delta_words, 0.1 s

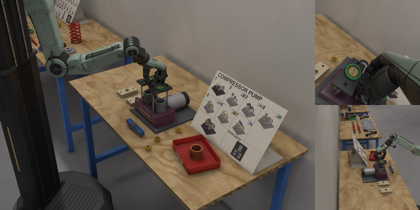R -21 906 1615, 0 100 0, 84 0 55, 24, tips 20 36 148, 30 79 150, 9 79 149, -14 51 67. Base. Camera 1103, 0 54 84, 100 1 0

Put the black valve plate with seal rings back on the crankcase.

R down 6 near 1 tipaway 1 close 15t502524492i498488497m499489496r500500500 B500500500
